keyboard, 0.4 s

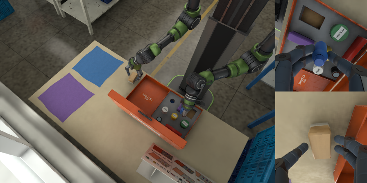R -19 1120 701, -10 98 -18, 87 0 -49, 52, tips 0 -35 145, 12 34 147, -12 35 147. L 282 1037 415, 1 100 2, -27 2 -96, 22, tips 0 19 145, 12 -20 146, -12 -20 146. Base. Camera 1964, 1 89 46, 100 -1 0

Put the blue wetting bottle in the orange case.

R> x1 L> a28 f4 w68 i1 e11 x15
